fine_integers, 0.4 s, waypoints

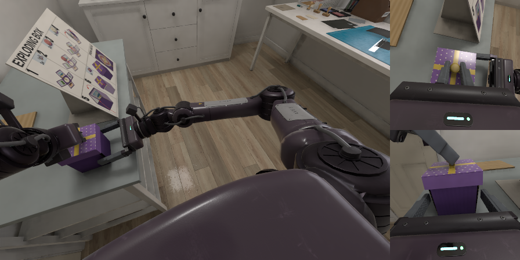R 457 127 47, 8 99 -14, 100 -8 0, 110. L 459 168 120, 67 -1 -74, -1 -100 1, 20. Base. Camera 119 -33 456, 51 -27 -82, -46 -89 0
45693,12671,4688,-13823,-12647,-11923,10964,45933,16844,12015,29214,-60,11232,2049,0,0,0

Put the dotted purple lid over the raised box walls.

45182,6223,8175,-13741,-12681,-11946,10964,45883,16771,10919,29225,-59,11229,1418,10,-1,-1
